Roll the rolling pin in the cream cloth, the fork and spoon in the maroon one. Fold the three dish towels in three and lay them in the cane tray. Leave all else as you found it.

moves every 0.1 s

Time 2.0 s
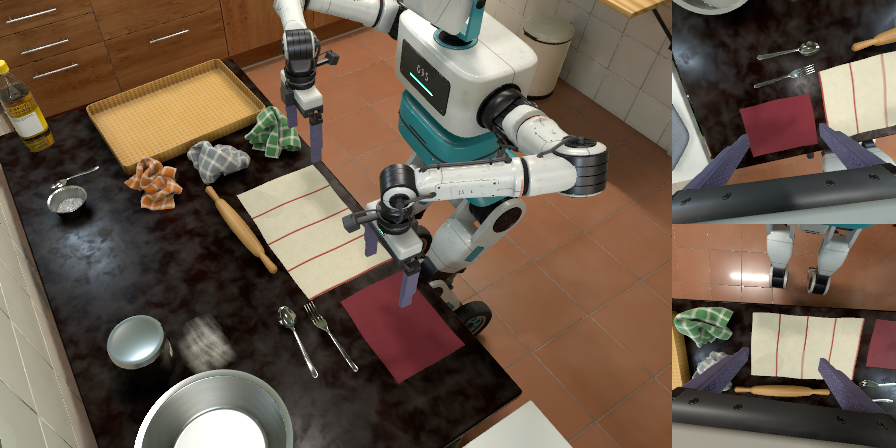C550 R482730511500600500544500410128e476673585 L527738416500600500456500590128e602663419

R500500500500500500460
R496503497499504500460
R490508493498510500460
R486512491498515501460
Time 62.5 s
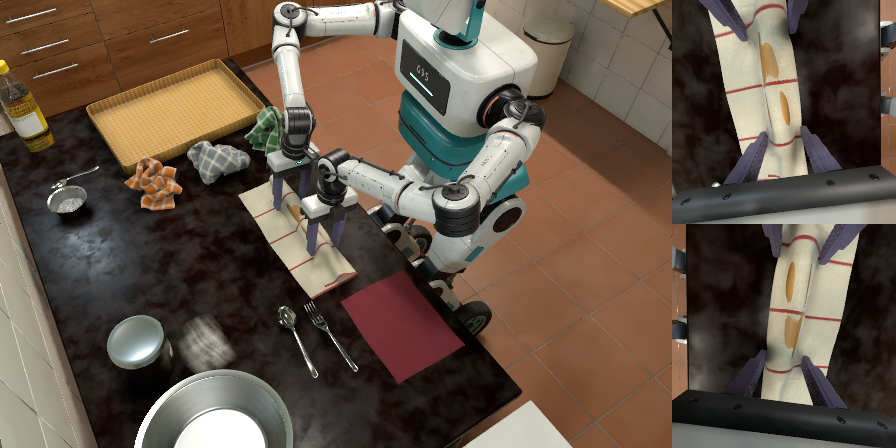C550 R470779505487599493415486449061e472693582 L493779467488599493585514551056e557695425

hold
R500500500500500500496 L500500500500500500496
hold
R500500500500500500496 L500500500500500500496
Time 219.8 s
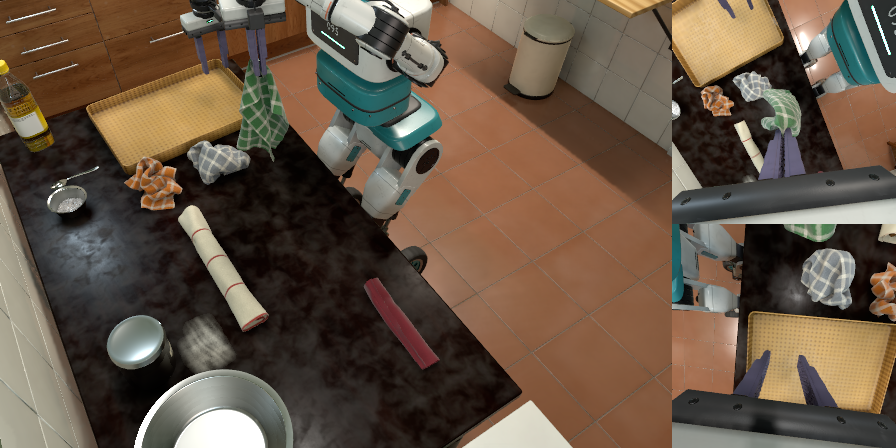C550 R415739600500600500415500448050e412693672 L458689524500600500596500528004e524648497

hold
hold
hold
hold
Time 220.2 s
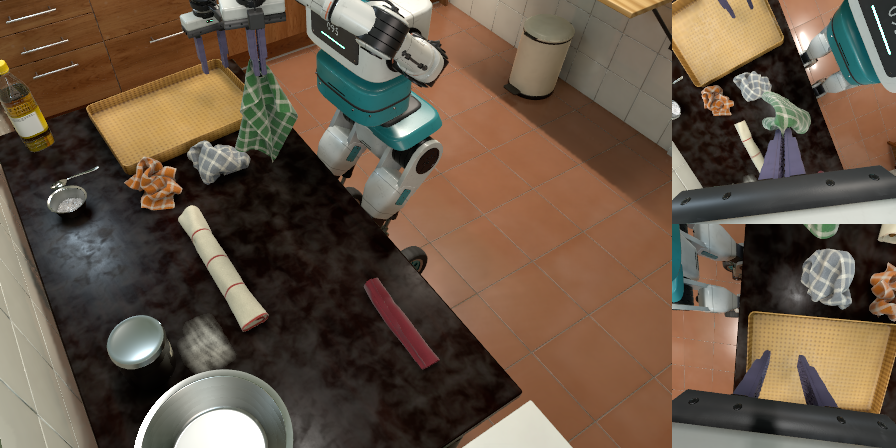C550 R415739600500600500415500448050e412693672 L458689524500600500596500528004e524648497

hold
hold
hold
hold
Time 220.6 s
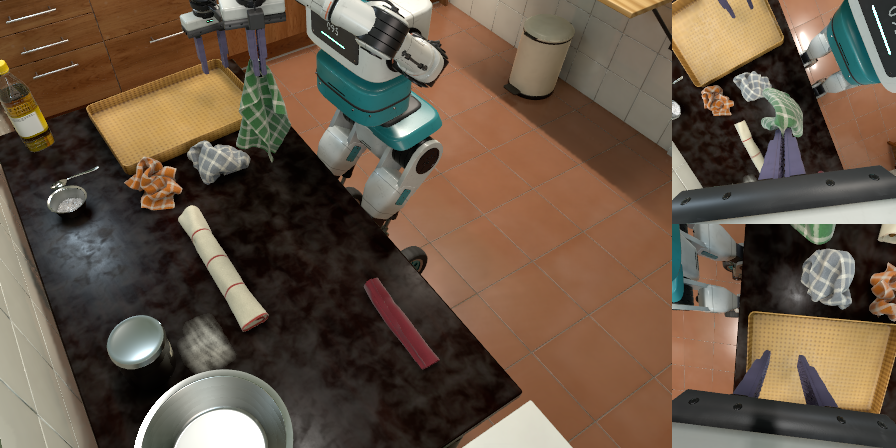C550 R415739600500600500415500448050e412693672 L458689524500600500596500528004e524648497

hold
hold
hold
hold
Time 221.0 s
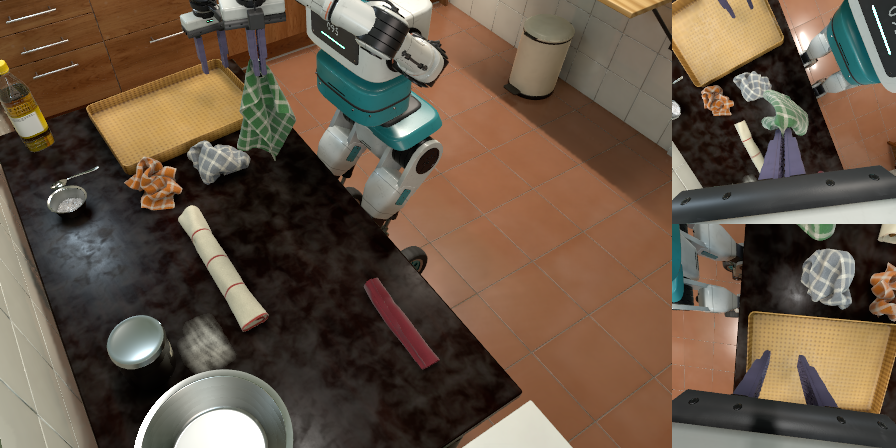C550 R415739600500600500415500448050e412693672 L458689524500600500596500528004e524648497

hold
hold
hold
hold
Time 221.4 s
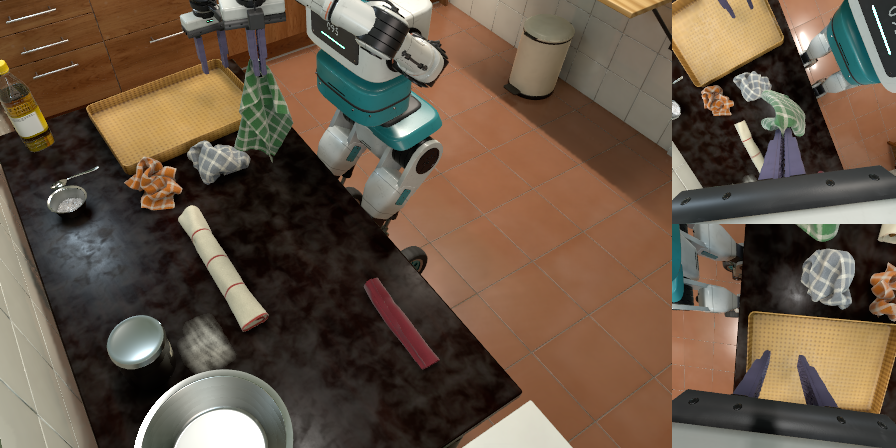C550 R415739600500600500415500448050e412693672 L458689524500600500596500528004e524648497

hold
hold
hold
hold
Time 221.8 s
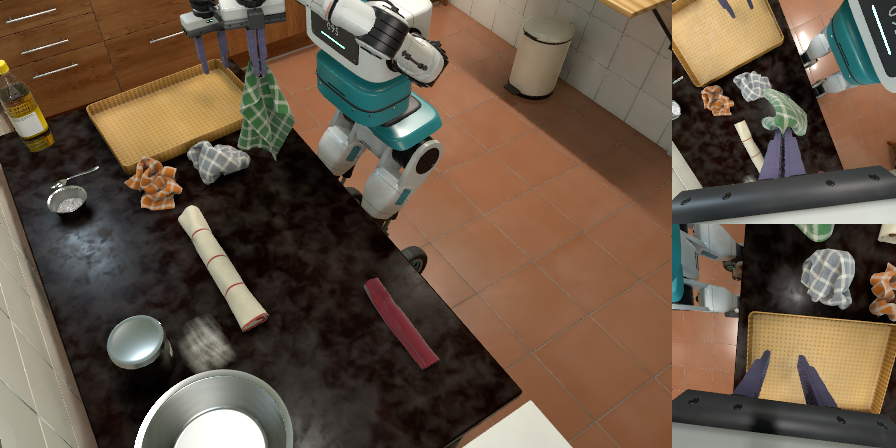C550 R415739600500600500415500448050e412693672 L458689524500600500596500528004e524648497

hold
hold
hold
hold
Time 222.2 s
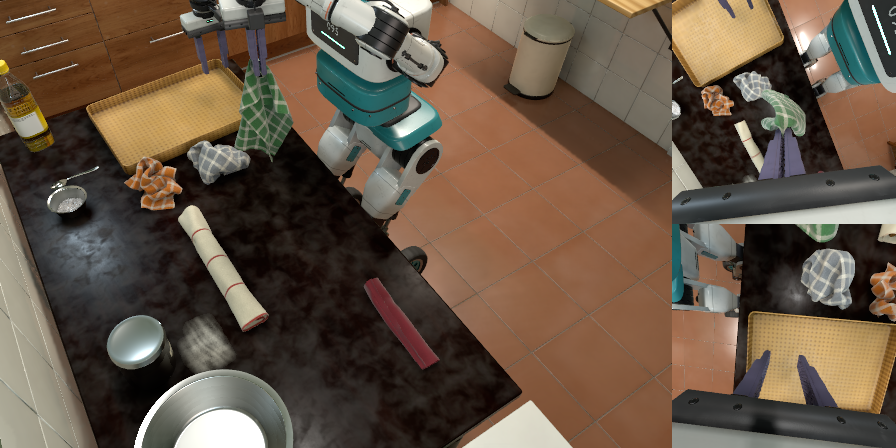C550 R415739600500600500415500448050e412693672 L458689524500600500596500528004e524648497

hold
hold
hold
hold
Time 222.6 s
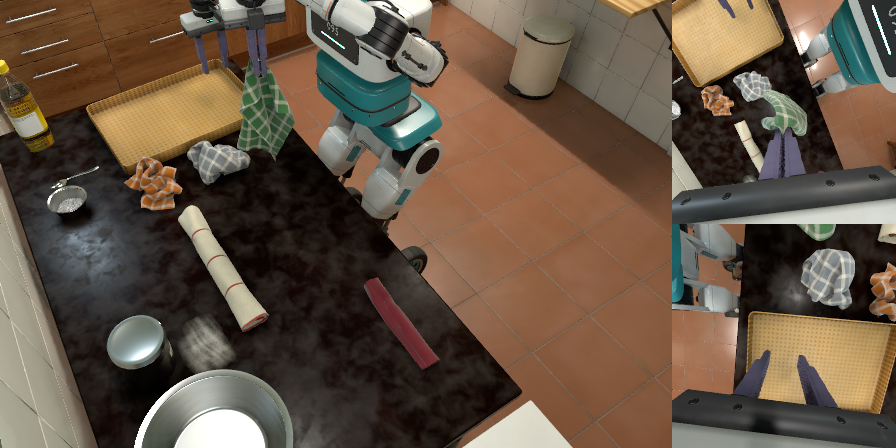C550 R415739600500600500415500448050e412693672 L458689524500600500596500528004e524648497

hold
hold
hold
hold
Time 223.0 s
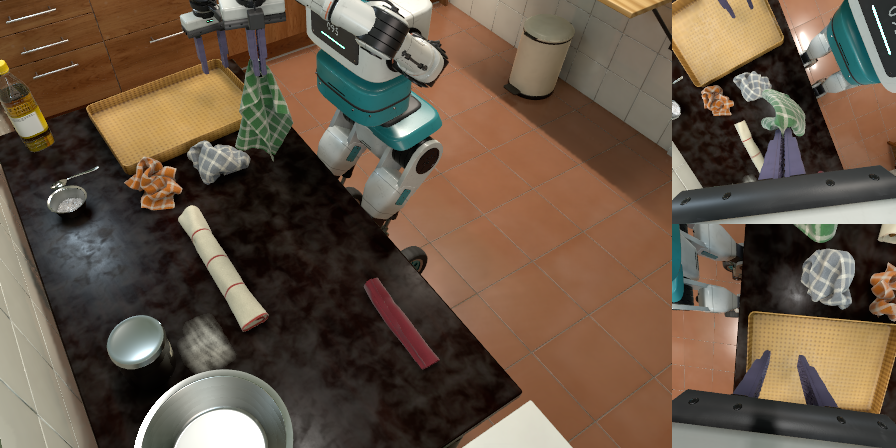C550 R415739600500600500415500448050e412693672 L458689524500600500596500528004e524648497

hold
hold
hold
hold
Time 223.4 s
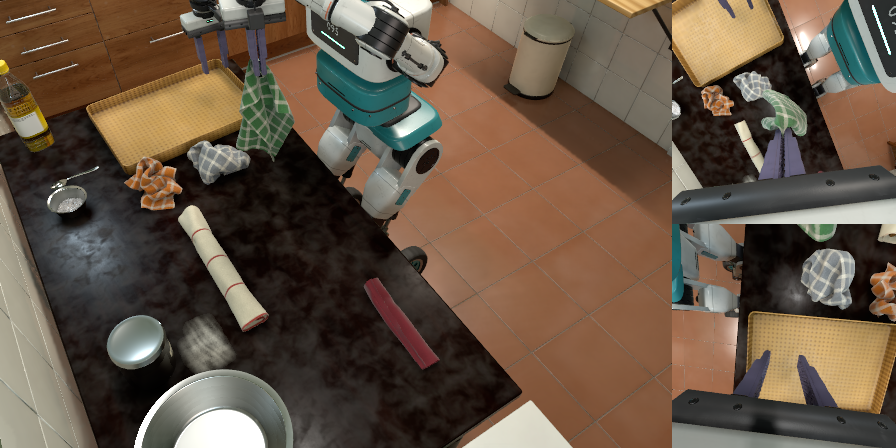C550 R415739600500600500415500448050e412693672 L458689524500600500596500528004e524648497

hold
hold
hold
hold
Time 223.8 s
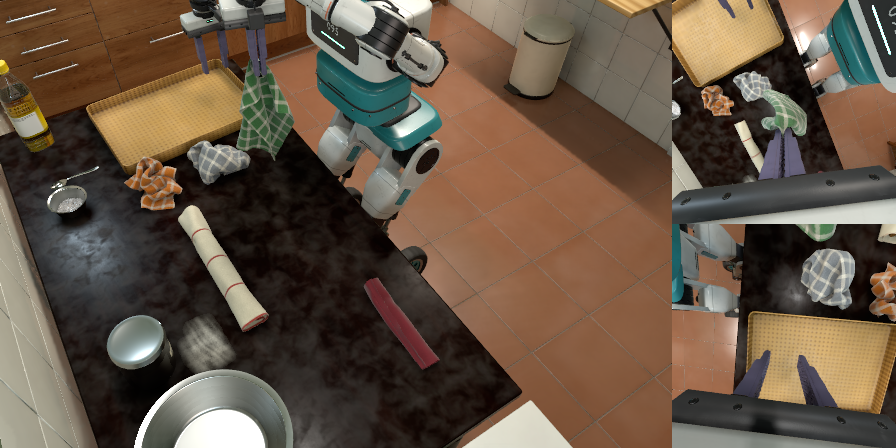C550 R415739600500600500415500448050e412693672 L458689524500600500596500528004e524648497

hold
hold
hold
hold
hold
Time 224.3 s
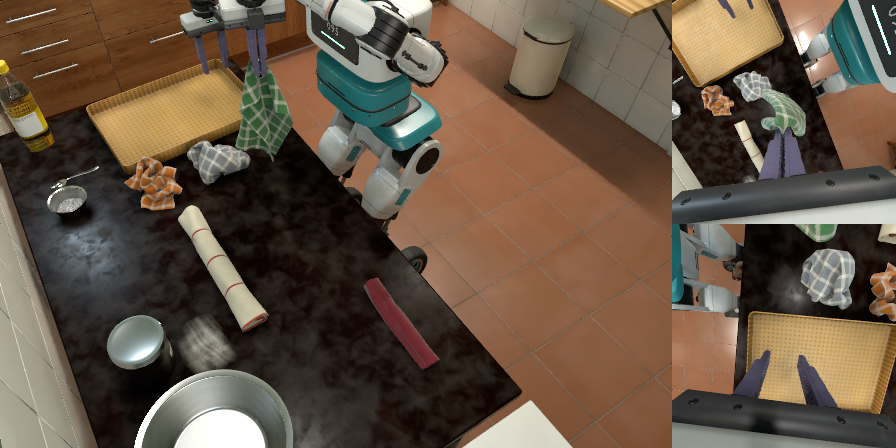C550 R415739600500600500415500448050e412693672 L458689524500600500596500528004e524648497

L506500486500499500500
L512501473500497500500
L514502467501496500500
L514503468500497500500e521501489
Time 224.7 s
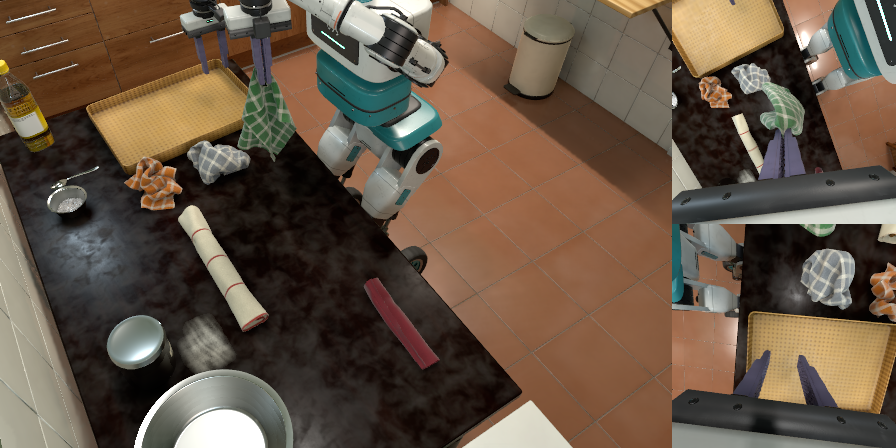C550 R415739600500600500415500448050e412693672 L462689514500600501595500531004e528650492

L514504469499497500500e524497492
L515504470499497500500e521501491
L515505469500497500500e518506489
L514506470500497500500e516508489
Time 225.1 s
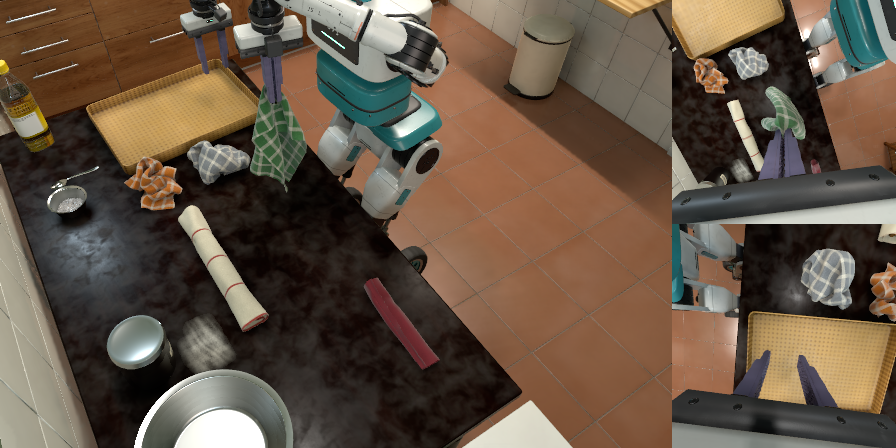C550 R415739600500600500415500448050e412693672 L469692501500600500594500535004e538651487

L514507471500497500500e515508490
L514508471500497499500
L514508471500497499500e515506492
L514508471499497500500e518501496
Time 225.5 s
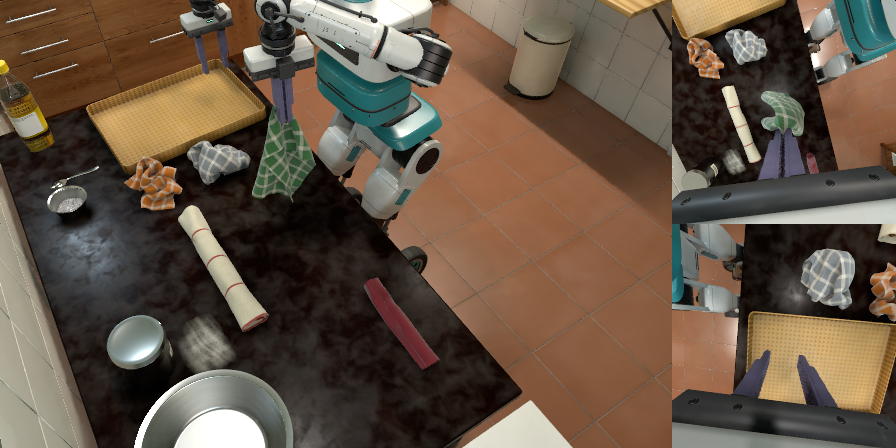C550 R415739600500600500415500448050e412692672 L475695488500600501592499540004e545654483

L515508472499497500500e518503496
L514508473500497500500e515507494
L514509472500497500500e513509493
L515510471499496500500e513510493
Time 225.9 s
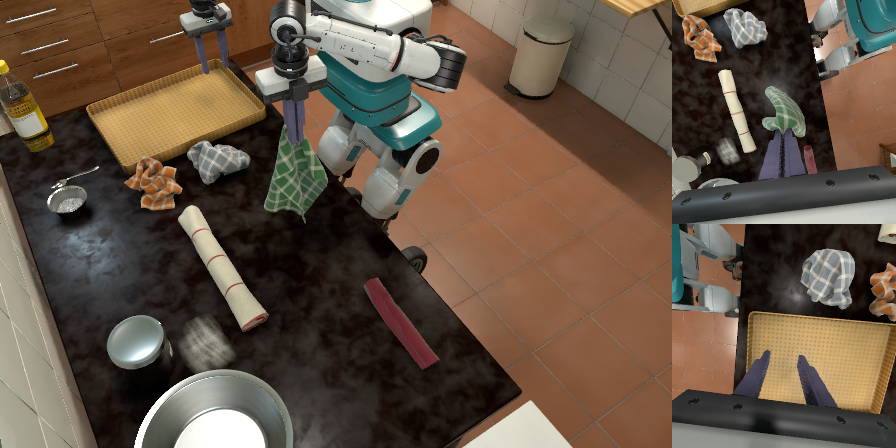C550 R415739600500600500415500448050e412692672 L481699475500600501590500544004e551657480

L518512470499496500500e515511493
L519514469500496500500e515512493
L518516471500496500500e514512494
L516518475500497500500e513512494
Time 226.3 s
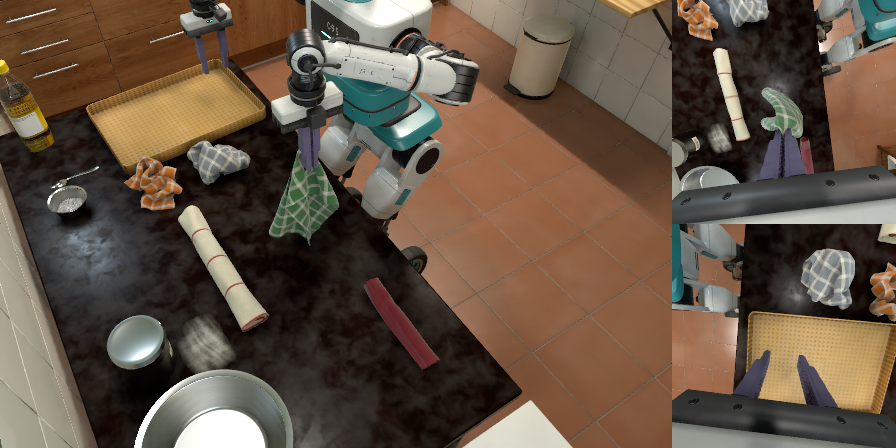C550 R415739600500600500415500448050e412693672 L489705462500600501587500549004e558662477

L510520485500497500500e510511495
L504523494e507509496
L498527504499499500500
L494530511
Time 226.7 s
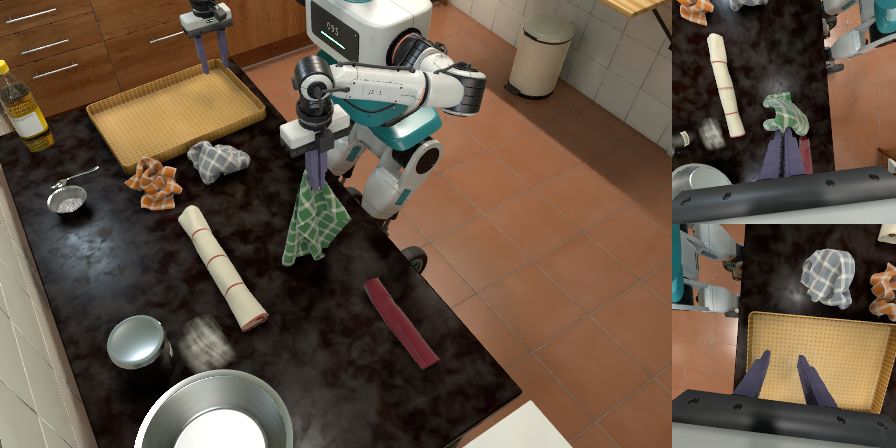C550 R415739600500600500415500448050e412693672 L491715458500600500586500552004e562667475

L491531514
L490530514
L490528516
L490527517
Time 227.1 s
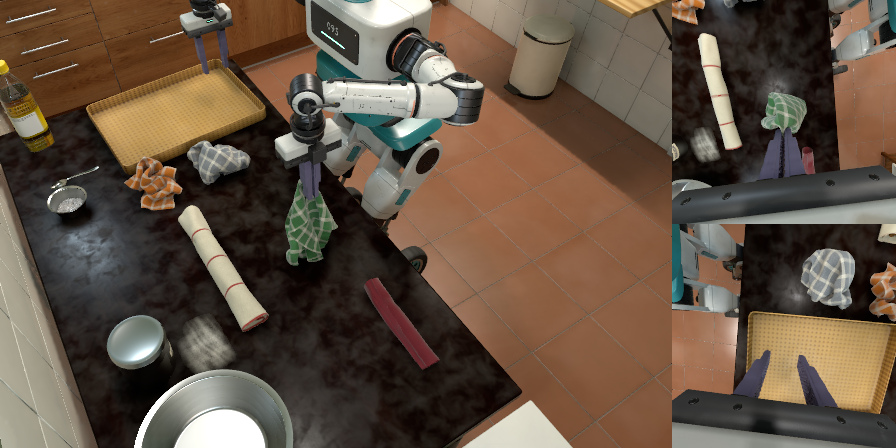C550 R415739600500600500415500448050e412693672 L487729465500600500586500552004e561671473

L490526517
L489526518
L488525519
L488524519
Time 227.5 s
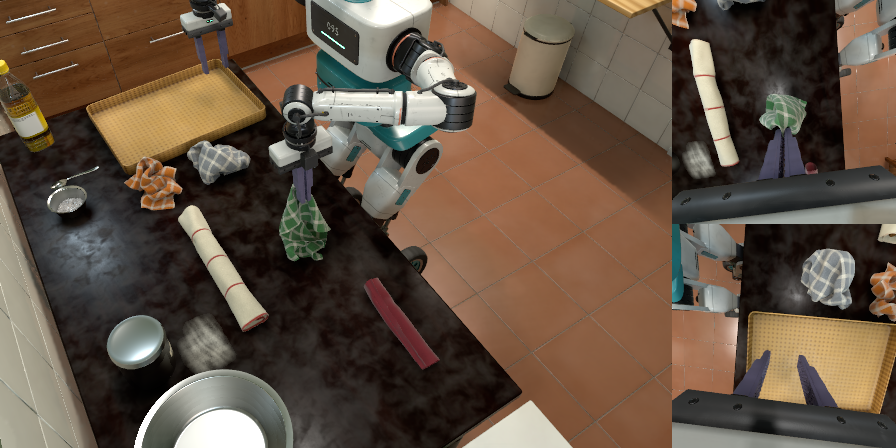C550 R415739600500600500415500448050e412693672 L482740473500600500586500552004e557673472

L487524520
L487524521
L487523521e483501500
L487522520e482500501
